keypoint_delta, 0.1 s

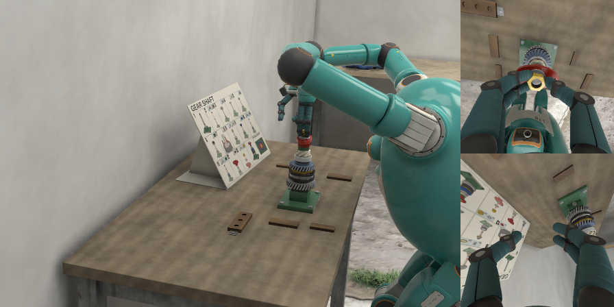R 220 560 2067, -35 80 -48, 70 -11 -70, 50, tips 0 -34 145, 12 33 146, -12 34 147. L 243 531 1819, 0 100 -1, 21 1 98, 19, tips 0 19 145, 12 -16 145, -12 -18 146. Camera 766, 1 32 95, 100 -3 0

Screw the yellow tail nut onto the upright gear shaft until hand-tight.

R500500500497501503504500496t500500500i500500500m500500500 L501500499509500480494501519t500485495i500507498m500511497
